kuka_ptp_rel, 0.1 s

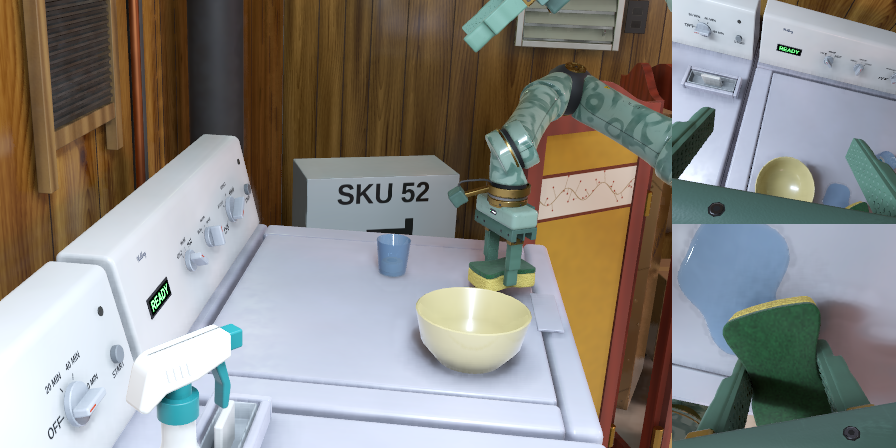R joints 128 44 -112 122 132 -94 71, 426 -182 45, 0 -1 -100, 49 -87 1, 49. L joints 159 24 -92 80 141 -117 95, 509 123 460, 69 0 -73, 0 -100 0, 110. Torso joints 251. Camera 546 1168 571, 11 -94 -32, -99 -12 3

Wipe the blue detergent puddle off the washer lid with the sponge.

R: PTP_REL {A1 -0.95, A2 -1.36, A3 0.92, A4 -0.47, A5 -0.11, A6 -0.26, A7 -2.91}
R: GRIP(47.8)
